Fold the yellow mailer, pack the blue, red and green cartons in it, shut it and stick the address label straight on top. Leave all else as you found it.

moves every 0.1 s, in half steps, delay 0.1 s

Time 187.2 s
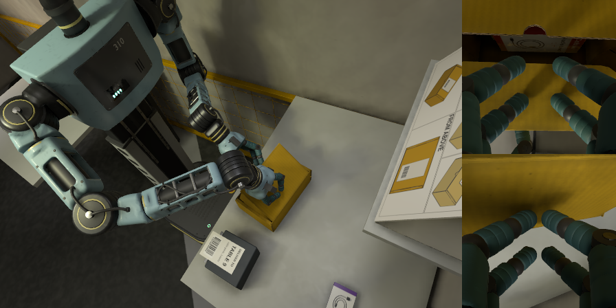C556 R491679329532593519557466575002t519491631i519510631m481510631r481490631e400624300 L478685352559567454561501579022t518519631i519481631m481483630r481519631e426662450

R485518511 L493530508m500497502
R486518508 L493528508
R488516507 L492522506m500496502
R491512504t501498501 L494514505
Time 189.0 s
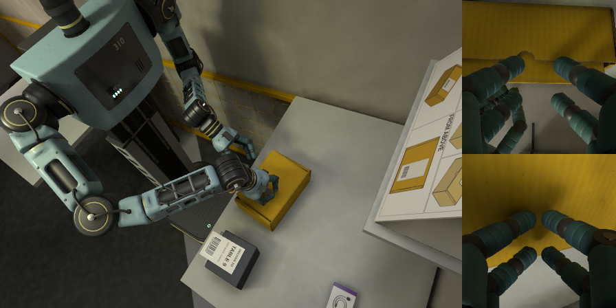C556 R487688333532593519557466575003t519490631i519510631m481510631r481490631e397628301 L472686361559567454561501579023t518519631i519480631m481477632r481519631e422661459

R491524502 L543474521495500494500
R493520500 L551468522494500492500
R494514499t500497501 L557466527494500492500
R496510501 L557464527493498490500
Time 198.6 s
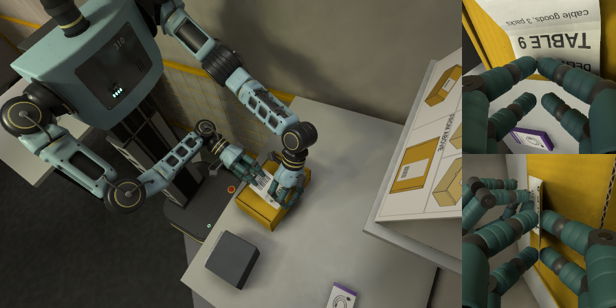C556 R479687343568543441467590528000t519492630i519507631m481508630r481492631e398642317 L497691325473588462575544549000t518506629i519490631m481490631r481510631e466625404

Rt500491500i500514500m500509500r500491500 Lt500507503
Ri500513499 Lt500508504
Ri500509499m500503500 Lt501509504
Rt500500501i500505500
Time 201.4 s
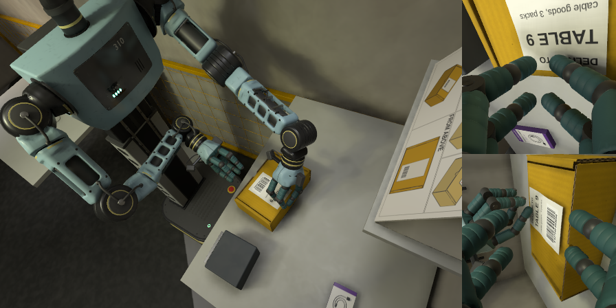C556 R461681346569541441469591527048t519468631i519533631m481532632r481467631e392644313 L497689324473588462575544549013t519519635i519490631m481490631r481510631e466626405

R435458418 L457488539t500496498
R447466437 L454506541t500488496
R467478462 L465522530t500487496
R486490481 L483530517
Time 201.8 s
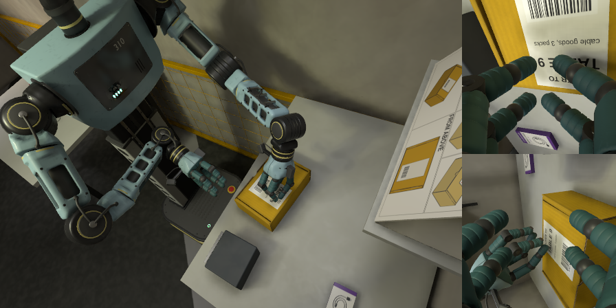C556 R450675332569541441469591527049t519467631i519533631m481532632r481467631e381637299 L490687330474589462575544549010t519516633i519490631m481490631r481510631e464638415

L495530506
L498526504
Lt500499500
L497510502
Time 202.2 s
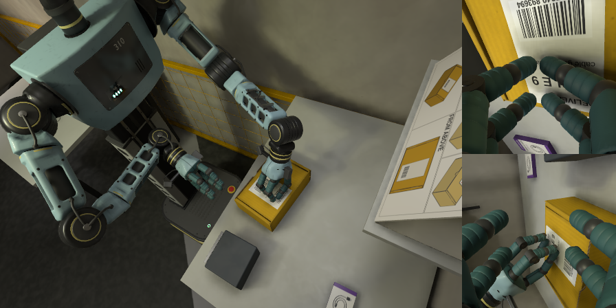C556 R450674331569541440469591526049t519467631i519533631m481532632r481467631e379636297 L490691331473588462575544549001t519507630i519490631m481490631r481510631e462640417

Lt500504502
R498500501 L496502501t500506502
L496488501t500507503
L494472502t500507503
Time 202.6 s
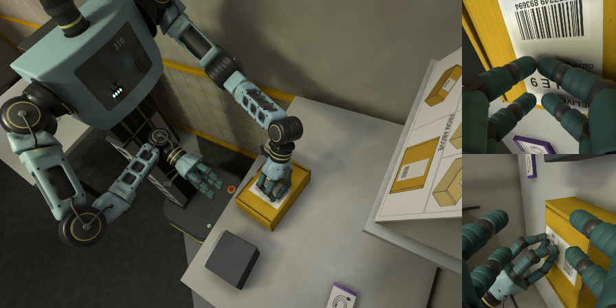C556 R449674331569541440469591526049t519467631i519533631m481532632r481467631e379636297 L489692331473588462575544549000t519507629i519490631m481490631r481510631e462640417

L485464513t500507503
L470466527t500501500
L458486538t500498499
L457506539t500497499
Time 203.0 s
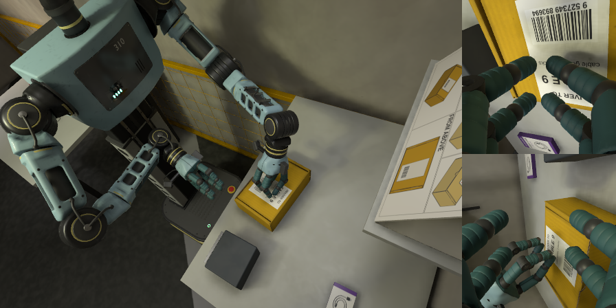C556 R449674331569541440469591526049t519467631i519533631m481532632r481467631e379636297 L486686334473588462575544549007t518513632i519490631m481490631r481510631e462643420

L468524528
L485532513
L495530504
L498524501
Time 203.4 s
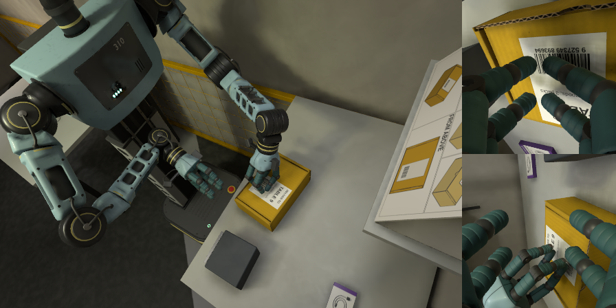C556 R449674331569541440469591526049t519467631i519533631m481532632r481467631e379636297 L482690338473588462575544549004t518510631i519490631m481490631r481510631e459648426

L498514501
hold
hold
L496502501t500505502
L496486501t500506502
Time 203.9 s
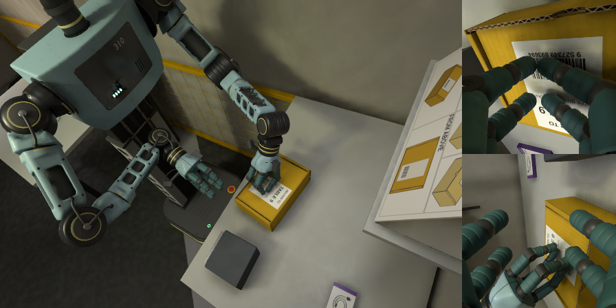C556 R449674331569541440469591526049t519467631i519533631m481532632r481467631e379636297 L482692338473588462575544549000t518506629i519490631m481490631r481510631e459648425

L497464502t501513502i500494500m500494500r500506500
L511438515t501527501i500482500m500482500r500518500
L527422530t500518500
L548430552t500509499i500487500e525490521
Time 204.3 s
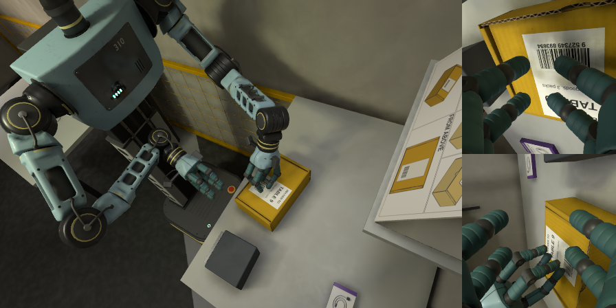C556 R449674331569541440469591526049t519467631i519533631m481532632r481467631e379636297 L483685339473588462575544549028t519525632i519481631m481481631r481519631e460647426

L565446569
L575460579t500498500
L578466582
L576466580
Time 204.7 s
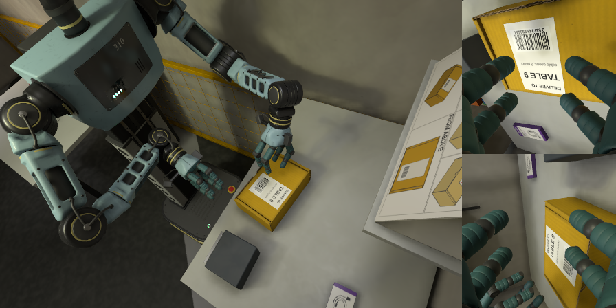C556 R449674331569541440469591526049t519467631i519533631m481532632r481467631e379636297 L494676350473588461575544549040t519528631i519472631m481472631r481528631e464646431

L571468577
L561472567
L548478552
L528486532
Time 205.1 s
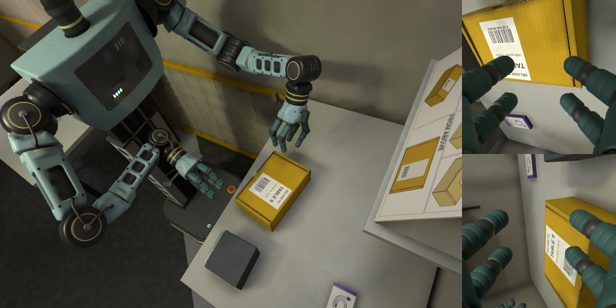C556 R449674331569541440469591526049t519467631i519533631m481532632r481467631e379636297 L506671363473588461575544549040t519528631i519472631m481472631r481528631e470643438

hold
hold
hold
hold
hold
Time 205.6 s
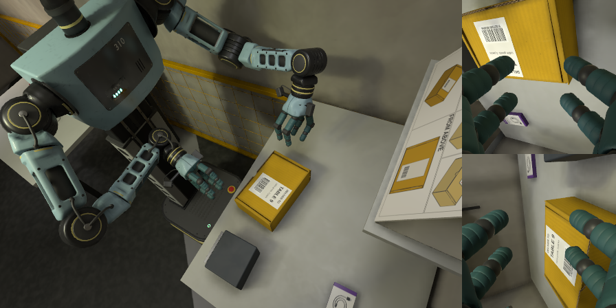C556 R449674331569541440469591526049t519467631i519533631m481532632r481467631e379636297 L509670366473588462575544549040t519528631i519472631m481472631r481528631e472641440

L497500500
R497498502
hold
L497498500
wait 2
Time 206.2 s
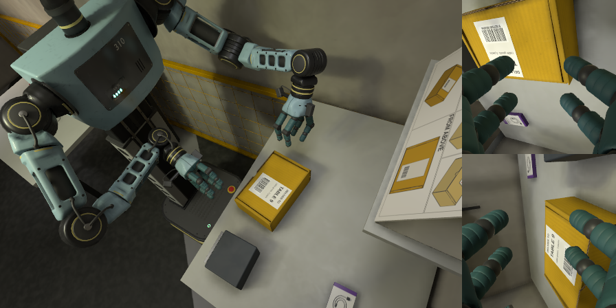C556 R449674331569541440469591526049t519467631i519533631m481532632r481467631e379636297 L509670365473588462575544549040t519528631i519472631m481472631r481528631e472641439

hold
hold
hold
hold
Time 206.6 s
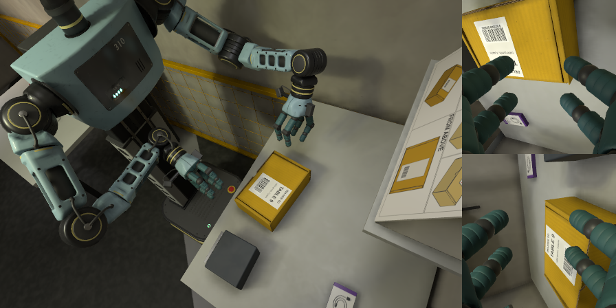C556 R449674331569541440469591526049t519467631i519533631m481532632r481467631e379636297 L509670365473588462575544549040t519528631i519472631m481472631r481528631e472641439

hold
hold
hold
hold
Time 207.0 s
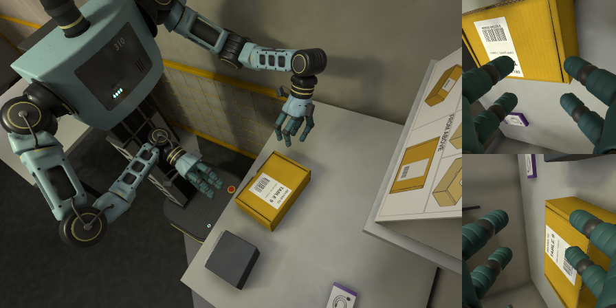C556 R449674331569541440469591526049t519467631i519533631m481532632r481467631e379636297 L509670365473588462575544549040t519528631i519472631m481472631r481528631e472641439

done
